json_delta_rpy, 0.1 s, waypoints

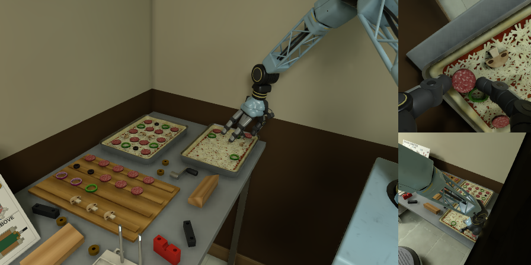R 662 -490 937, 11 -1 -99, 39 92 3, 34, tips 0 -31 176, 30 113 166, 0 27 178, -30 113 166. Camera 175 573 1515, 51 -72 -46, -79 -61 8

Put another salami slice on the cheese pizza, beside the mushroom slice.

{"arm": {"position": {"x": -0.3, "y": 0.0, "z": 0.0}, "grip": 0.24, "thumb": {"thumb_x": 0.0, "thumb_y": -1.7, "thumb_z": 0.0}, "index": {"index_x": 0.0, "index_y": 0.7, "index_z": -0.9}, "middle": {"middle_x": 0.0, "middle_y": 0.0, "middle_z": -0.3}, "ring": {"ring_x": 0.0, "ring_y": -0.3, "ring_z": 0.2}}}
